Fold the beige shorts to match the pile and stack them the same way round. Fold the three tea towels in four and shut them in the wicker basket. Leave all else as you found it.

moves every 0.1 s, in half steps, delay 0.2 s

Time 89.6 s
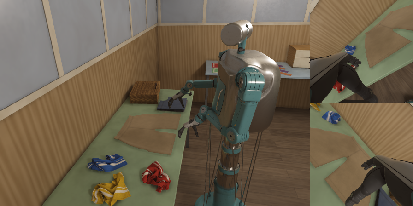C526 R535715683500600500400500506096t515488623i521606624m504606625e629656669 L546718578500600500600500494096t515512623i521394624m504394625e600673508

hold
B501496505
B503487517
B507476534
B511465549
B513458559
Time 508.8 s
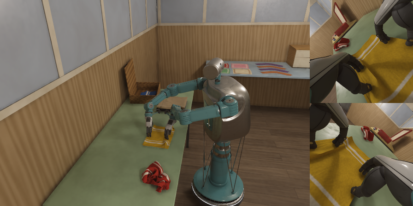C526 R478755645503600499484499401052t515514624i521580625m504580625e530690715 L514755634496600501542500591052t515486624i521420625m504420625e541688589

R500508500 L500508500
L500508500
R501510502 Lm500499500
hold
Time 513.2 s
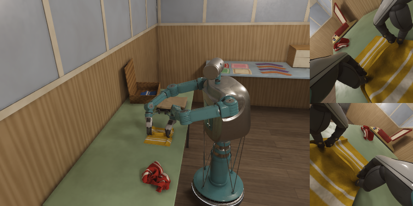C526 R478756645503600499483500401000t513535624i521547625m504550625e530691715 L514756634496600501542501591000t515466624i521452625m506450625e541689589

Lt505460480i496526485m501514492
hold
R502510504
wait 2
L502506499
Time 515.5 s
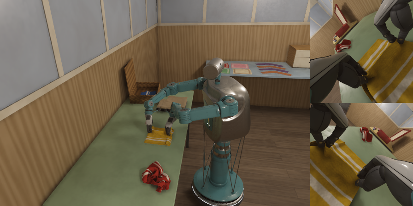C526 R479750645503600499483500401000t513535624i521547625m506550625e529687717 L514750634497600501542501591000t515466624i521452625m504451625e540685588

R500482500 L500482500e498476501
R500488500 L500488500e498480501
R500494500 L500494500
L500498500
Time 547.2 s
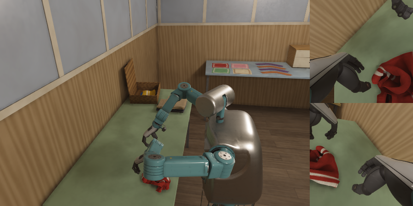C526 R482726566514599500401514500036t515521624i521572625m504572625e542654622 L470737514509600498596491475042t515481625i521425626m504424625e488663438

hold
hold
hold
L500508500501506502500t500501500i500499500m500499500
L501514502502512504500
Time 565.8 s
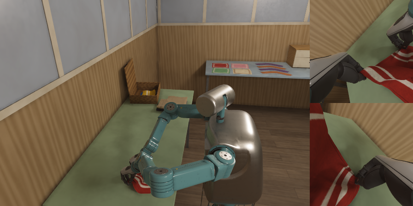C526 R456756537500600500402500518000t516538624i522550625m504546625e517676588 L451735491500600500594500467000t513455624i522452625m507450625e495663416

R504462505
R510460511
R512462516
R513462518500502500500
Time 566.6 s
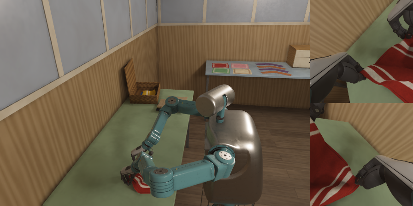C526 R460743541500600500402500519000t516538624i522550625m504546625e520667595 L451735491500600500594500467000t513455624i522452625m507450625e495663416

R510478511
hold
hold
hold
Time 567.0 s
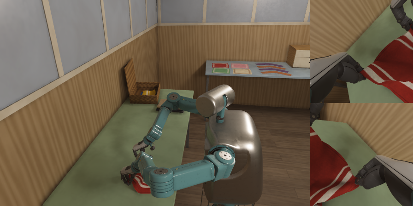C526 R463737545500600501402500519000t516538624i522550625m504546625e522662599 L451735491500600500594500467000t513455624i522452625m507450625e495663416

R500500500
hold
R500498500500502500500 L500498500
R499488503501502502500 L497488504501500502500
R499474507502502504500 L495474507503502505500
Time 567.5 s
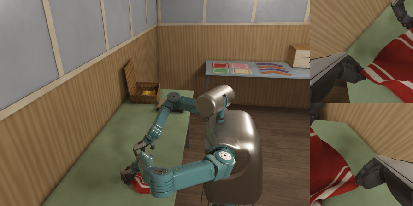C526 R463736545500600501402500519000t516538624i522550625m504546625e522662599 L451735491500600500594500467000t513455624i522452625m507450625e495663416

R501458515502504508500 L491458513503502507500
R502446517503506510500 L488446517504502509500
R501440520505508511500e514464511 L489440519504504509500
R500438518505508511500e515460508 L489440519504504509500e504474503
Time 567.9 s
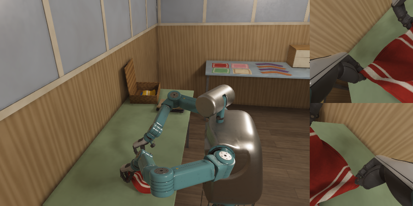C526 R463731547497600502402497521000t516538624i522550625m504546625e523659601 L450730493497600501594503466000t513455624i522452625m507450625e495661416

R501440520504506509500i497476487e516462510 L489440519505504511500e505472502
R501440520504506509500 L487440519505504511500e504478503
R500440518505506511500 L487442519505504511500e503478505
R500438518505506511500 L487442519505504511500
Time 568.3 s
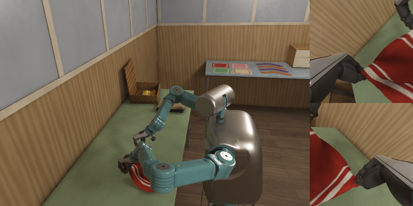C526 R462718551489599505404488526000t516538624i522550625m504546625e527652603 L447717497490599505593512464000t513455624i522452625m507450625e496656416

R501440520504506509500 L489440519505504511500
R502442517503506510500 L487440519505504511500
R500440518503508512500 L486440518505504511500
R500440518505508511500 L487440519504504509500
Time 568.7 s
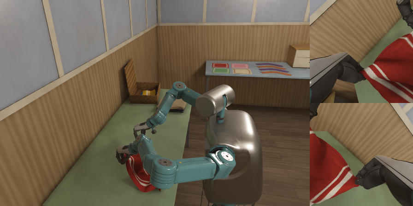C526 R462705555482598509406480529000t516538624i521550625m504546625e530645605 L444704501482598509590520462000t513455624i522452625m507450625e497652417

R502440517505506511500e519468502 L487442519504504509500e505476511
R502440517505506511500e520466499 L487442519505504511500
R500440518504506509500 L489442519507504510500
R500440518504506509500 L489440519507504510500
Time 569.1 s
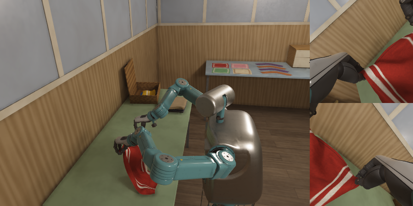C526 R462692559475596513410472533000t516538624i521550625m504546625e534639607 L441691505475596513587528460000t513455624i522452625m507450625e497648419

R500442518505508511500 L487442519505504511500
R500440518503508512500 L487440519505504511500
R502440517503506512500 L487440519505504511500
R502440517505506511500e520474499 L487442519505504511500e506478517
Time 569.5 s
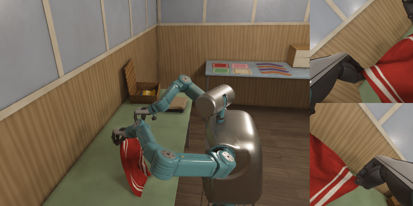C526 R462679563468593517414464537000t516538624i521550625m504546625e538634607 L438679510469593518584536459000t513455624i522452625m507450625e498644421

R500442518505506511500e521474497 L487442519505502511500e504478518
R499440516504506509500 L487440519505502511500e503482516
R500440518504506509500 L488440521505504511500
R502440517505506511500 L487442519505504511500
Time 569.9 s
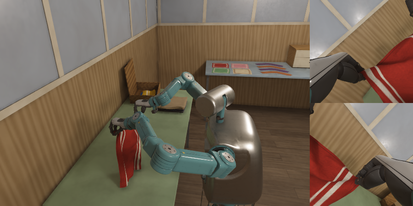C526 R462666567462590521419456539000t516538624i521550625m504546625e542629607 L435666514462590522579544458000t513455624i522452625m507450625e499640424

R502442517503508512500 L487442519505504511500
R499440516503508512500 L487442519505504511500
R499440516505506511500e515480495 L487442519505504511500
R501442515505506511500e517480494 L487444519504504509500
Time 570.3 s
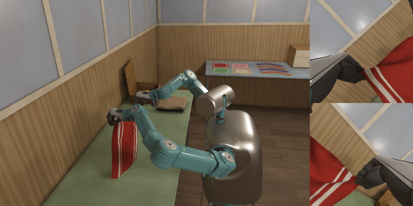C526 R461653571456586526425449542000t516538624i521550625m504546625e545626607 L432653518456586526575551457000t513455624i522452625m507450625e499637428

R502454513504504509500e511486495 L490452516504504509500
R500468509503504505500e507492497 L493468512503502507500
R498482505 L496484506
hold
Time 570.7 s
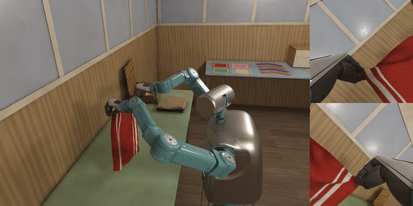C526 R461641574451582530430442543000t516538624i521550625m504546625e548622606 L429641522451582530570558457000t513455624i522452625m507450625e499634432

L500498500
hold
hold
hold
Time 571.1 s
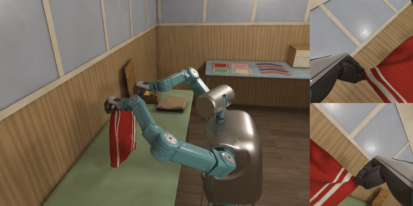C526 R461639575451581531431442544000t516538624i521550625m504546625e549622606 L429639523450581531569559457000t513455624i522452625m507450625e499634433

hold
B500499500
B499494501
B498485504
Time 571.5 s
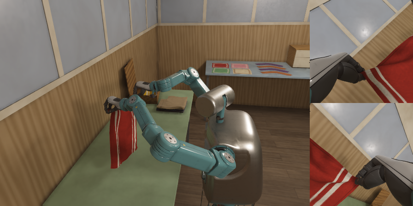C526 R461639575451581531431442543000t516538624i521550625m504546625e549622606 L429639523450581531569559457000t513455624i522452625m507450625e499634433

B496474508
B495463510
B494454512
B493447515
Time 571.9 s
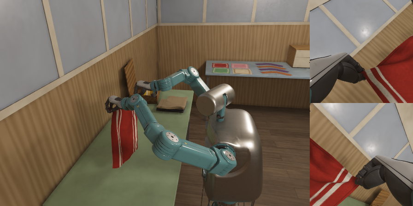C526 R462639578450581531431442543000t516538624i521550625m504546625e550622611 L431639527449581530569559458000t513455624i522452625m507450625e502634438

B492442517
B492438517
B492437517
B492438517
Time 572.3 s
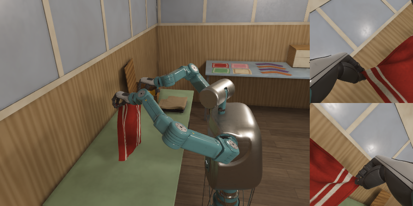C526 R467639595449581528429442540000t516538624i521550625m504546625e553622631 L438639541448581528571559461000t513455624i522452625m507450625e513634456

B492441517
B493447515
B494454513
B495462511
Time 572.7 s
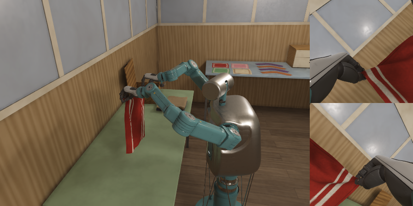C526 R472639614448581525427442536000t516538624i521550625m504546625e556622655 L446639560447581525573559465000t513455624i522452625m507450625e526634478

B496471508
B497482505
B499493502
B499494502
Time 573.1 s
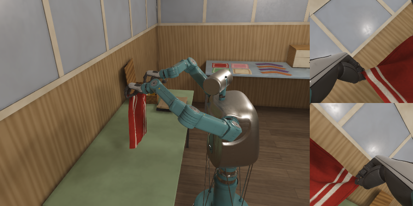C526 R475639627447581524426442533000t516538624i521550625m504546625e557622670 L450639572446581523574559468000t513455624i522452625m507450625e533634492

B497485504
B495473508
B493461511
B491452513
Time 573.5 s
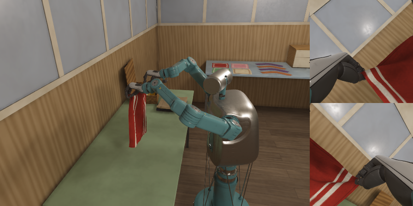C526 R475639628447581523425442532000t516538624i521550625m504546625e557622674 L451639573446581523574559469000t513455624i522452625m507450625e535634496

B490445516
B490441517
B490438518
B490438518
